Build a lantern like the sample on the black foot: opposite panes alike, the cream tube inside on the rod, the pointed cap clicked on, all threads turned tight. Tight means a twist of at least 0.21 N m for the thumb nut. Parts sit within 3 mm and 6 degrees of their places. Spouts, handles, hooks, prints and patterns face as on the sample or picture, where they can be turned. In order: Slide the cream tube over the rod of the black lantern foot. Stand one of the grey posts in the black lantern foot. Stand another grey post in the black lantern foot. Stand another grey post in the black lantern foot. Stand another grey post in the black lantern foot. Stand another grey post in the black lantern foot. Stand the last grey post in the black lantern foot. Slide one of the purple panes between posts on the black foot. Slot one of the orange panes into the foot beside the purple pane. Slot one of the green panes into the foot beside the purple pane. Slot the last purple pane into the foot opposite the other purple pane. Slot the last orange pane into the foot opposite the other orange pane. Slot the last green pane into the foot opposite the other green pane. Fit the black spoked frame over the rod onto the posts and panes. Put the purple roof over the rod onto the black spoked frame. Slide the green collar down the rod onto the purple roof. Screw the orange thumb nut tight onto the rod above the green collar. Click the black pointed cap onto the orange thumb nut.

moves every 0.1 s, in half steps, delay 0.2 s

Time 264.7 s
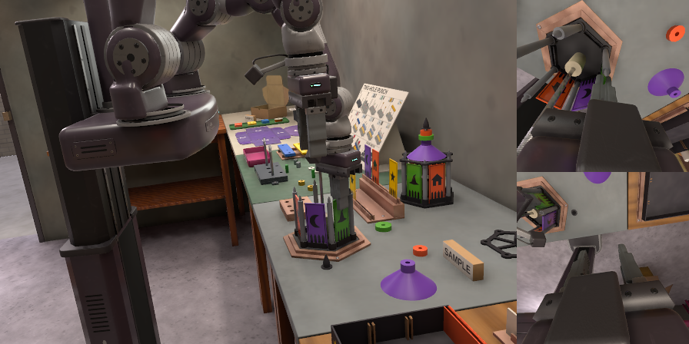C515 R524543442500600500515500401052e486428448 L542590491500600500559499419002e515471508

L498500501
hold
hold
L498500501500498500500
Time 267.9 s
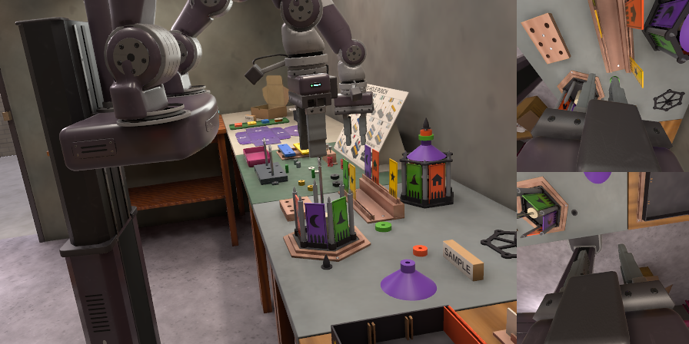C515 R524543442500600500515500401052e486428448 L565566549501600499597499475027e520456549

L539494606503464500500
L539500602502464499500
L538510595502464499500
L527544568502476499500
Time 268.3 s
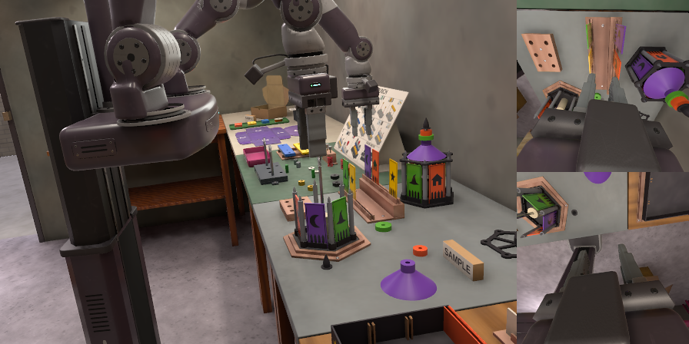C515 R524543442500600500515500401052e486428448 L574565571500600500600500502027e523462561

L514578537502490499500
L504580515
L500566503
L499536498
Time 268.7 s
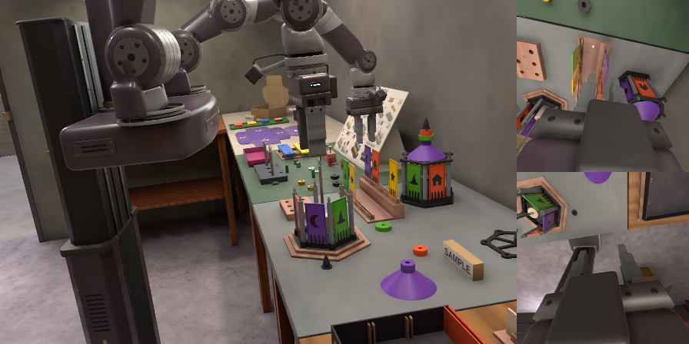C515 R524543443500600500515500401052e486428448 L578579581500600500599500513027e527475567

hold
hold
hold
hold
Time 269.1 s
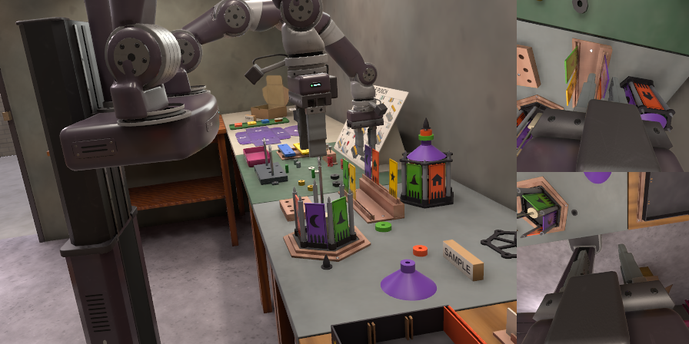C515 R524543442500600500515500401052e486428448 L578583581501600500599499513027e528479567

hold
hold
L499498498
hold
hold
L499498498500500500474
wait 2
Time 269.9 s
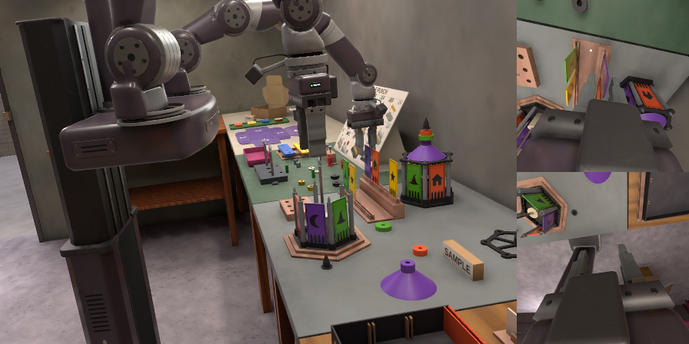C515 R524543442500600500515500401052e486428448 L578583581501600500599499512025e528479567

hold
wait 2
L497470500
L497444492500504500500
L495448464500528500500
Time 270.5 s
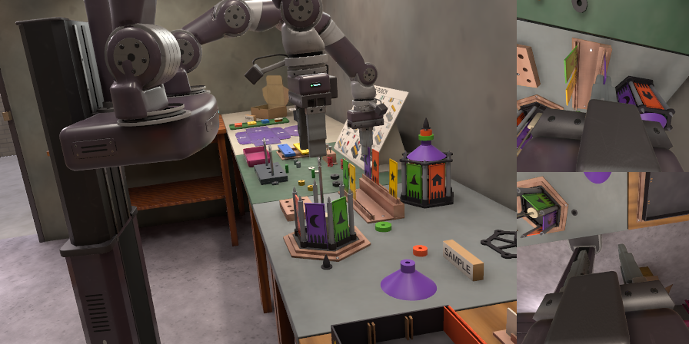C515 R524543442500600500515500401052e486428448 L578583581501600500599499512002e528477567

L488470433500556500500
L486486417500570500500
L484492414500574500500
L472498418500576500500
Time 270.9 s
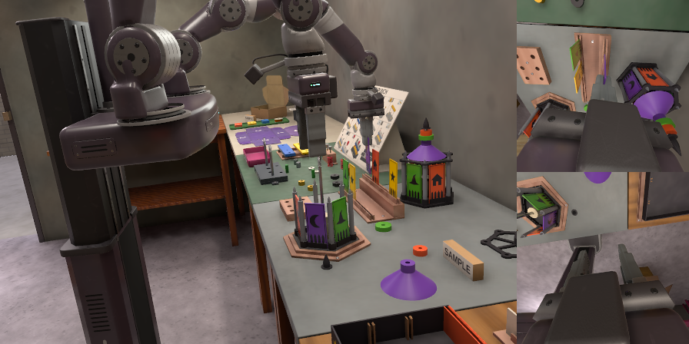C515 R524543442500600500515500401052e486428448 L577574571501600500599499485002e526469560

L458502423498576501500
Re500500500 L446508428498576501500e494474459
L439512431500576500500
L436516433500576500500
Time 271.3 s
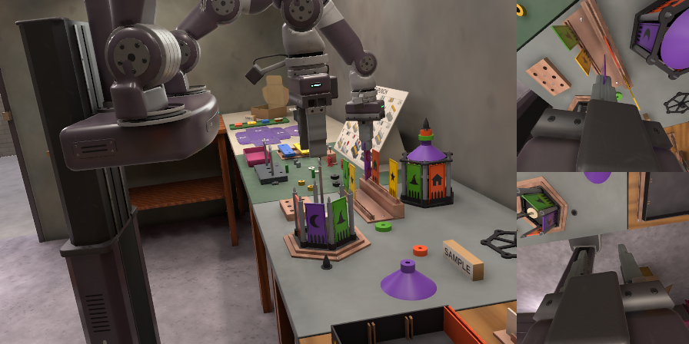C515 R524543442500600500515500401052e486428448 L571574554501600500576499435002e525463550

L437516432498574501500
L437514432500574503500
L436514433501576502500
L437516432500576500500
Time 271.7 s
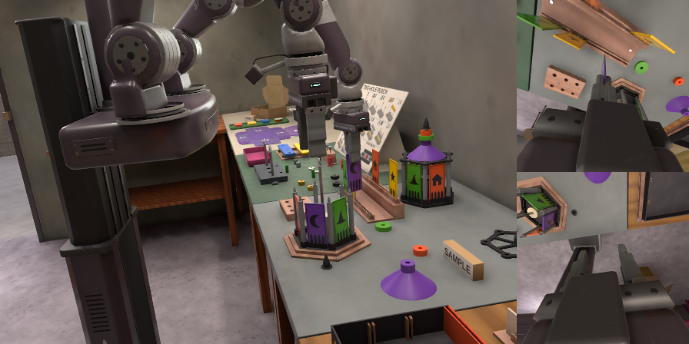C515 R524543442500600500515500401052e486428448 L557578539501600500529500404002e522460541

L438516434498572501500
L446514441498560501500
L458514449498542501500
L470514458498524501500
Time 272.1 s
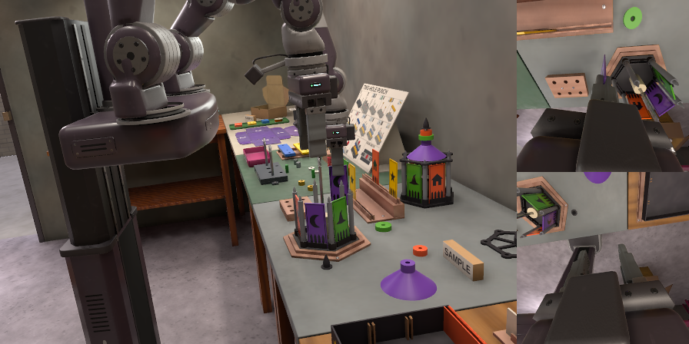C515 R524543442500600500515500401052e486428448 L545582525501600501475501403002e519460530

L479514466
L490508480
hold
hold
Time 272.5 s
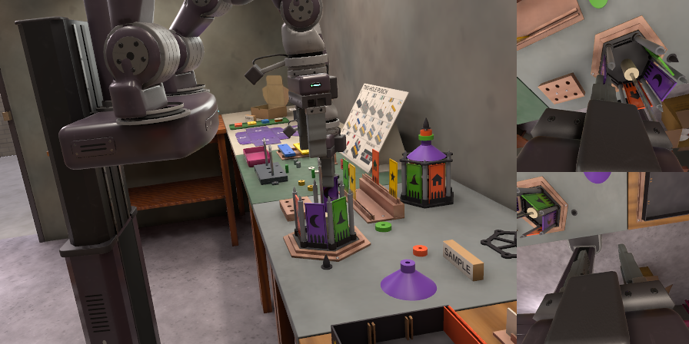C515 R524543442500600500515500401052e486428448 L539585516500600500460500408002e517462524

hold
hold
hold
L497498502
